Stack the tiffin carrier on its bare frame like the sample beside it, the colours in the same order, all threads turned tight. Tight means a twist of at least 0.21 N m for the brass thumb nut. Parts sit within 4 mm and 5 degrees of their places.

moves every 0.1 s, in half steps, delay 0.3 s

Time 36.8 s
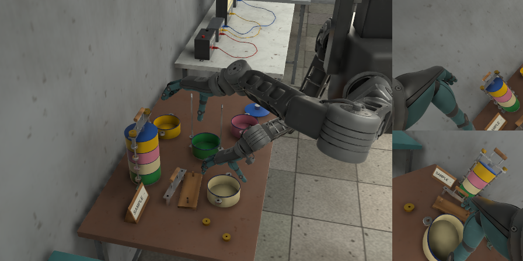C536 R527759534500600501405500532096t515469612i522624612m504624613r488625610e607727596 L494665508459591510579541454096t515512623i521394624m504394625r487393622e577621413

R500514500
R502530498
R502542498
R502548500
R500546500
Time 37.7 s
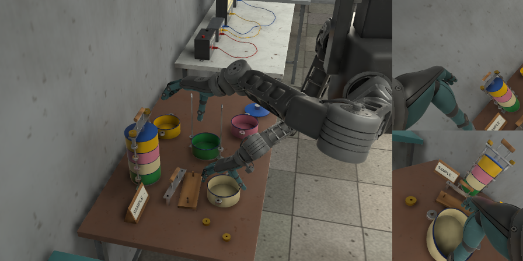C536 R527771534500600501405500531096t515469612i522624612m504624613r488625610e609727596 L494665508459591510579541454096t515512623i521394624m504394625r487393622e577621413

hold
Rt500504503i499497503m500495504r500495504
Rt500505503
Ri500496504m500495504r500495504
Rt500499500i500494504m500495504r500495504
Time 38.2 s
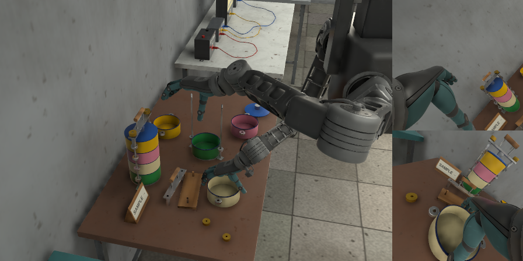C536 R527773534500600501405500531096t515469612i522624612m504624613r488624610e610727596 L494665508459591510579541454096t515512623i521394624m504394625r487393622e577621413

Rt500496498i500494504m500495503r500494504
Ri500493504m500495503r500494504
Rt500498498i500499500m500495503r500494503
Ri500501499m500495503r500494503
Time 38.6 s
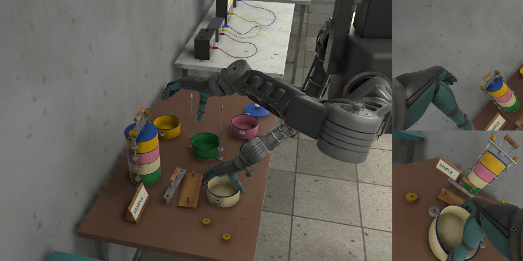C536 R527773534500600501405500531096t515472614i521618617m504617619r488618616e610727596 L494665508459591510579541454096t515512623i521394624m504394625r487393622e577621413

Rm500495503r500494503
Rt500505503i500497502m500498500r500499501
Rt500518509i500488504m500494500
Rt501531513i499480506m500490501
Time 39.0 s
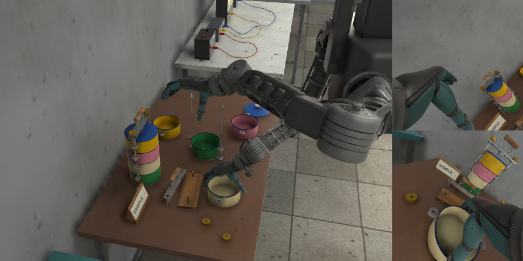C536 R527773534500600501405499531096t515469612i521616618m504612622r488610620e610727596 L494665508459591510579541454096t515512623i521394624m504394625r487393622e577621413

Rt501533512i499480505m500486502
Rt501532510i499479506m500483503r500497501
R498502500500500500500t501533508i499478506m500481503
Rt500533508i499477506r500497501
